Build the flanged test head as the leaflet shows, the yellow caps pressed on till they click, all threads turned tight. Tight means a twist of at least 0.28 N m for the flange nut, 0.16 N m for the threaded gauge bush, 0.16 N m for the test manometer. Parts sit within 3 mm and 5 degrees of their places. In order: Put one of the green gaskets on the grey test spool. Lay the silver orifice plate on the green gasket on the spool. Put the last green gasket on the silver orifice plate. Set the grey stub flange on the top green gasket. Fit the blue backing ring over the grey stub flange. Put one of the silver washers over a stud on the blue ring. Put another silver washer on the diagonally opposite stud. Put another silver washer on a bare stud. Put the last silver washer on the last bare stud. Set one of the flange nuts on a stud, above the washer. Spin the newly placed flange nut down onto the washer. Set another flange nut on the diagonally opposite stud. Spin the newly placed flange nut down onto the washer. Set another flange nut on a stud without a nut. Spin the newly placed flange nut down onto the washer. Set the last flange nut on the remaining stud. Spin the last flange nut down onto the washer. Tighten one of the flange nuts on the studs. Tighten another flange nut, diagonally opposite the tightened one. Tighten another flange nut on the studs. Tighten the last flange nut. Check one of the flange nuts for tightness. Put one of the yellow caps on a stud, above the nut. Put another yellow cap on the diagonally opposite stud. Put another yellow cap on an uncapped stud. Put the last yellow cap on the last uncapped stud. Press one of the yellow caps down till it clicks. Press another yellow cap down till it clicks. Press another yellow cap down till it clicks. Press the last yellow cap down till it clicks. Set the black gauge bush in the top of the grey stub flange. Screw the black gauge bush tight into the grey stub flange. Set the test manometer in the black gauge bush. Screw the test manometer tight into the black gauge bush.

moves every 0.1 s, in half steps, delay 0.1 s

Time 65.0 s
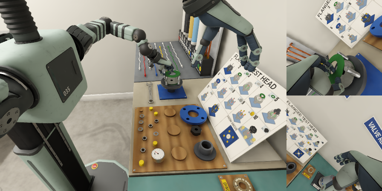C536 R536536326500600500599500490081t513490603i518589604m503590605r489590602e452484292 L527616455510599504402511484009t515476591i515447591m505462553r492464547e443548487

L496532499
L496534499e520482497
L498532499500500500500e523478496
L498524499
L497520497
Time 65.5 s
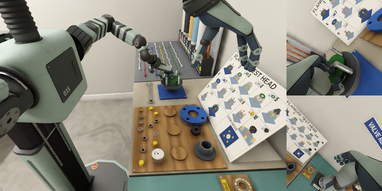C536 R536536326500600500599500490081t513490603i518589604m503590605r489590602e452484292 L527624455510599504402511484009t515476591i515447591m505462553r492464547e446545486

hold
L496502499
L496502500
hold
hold
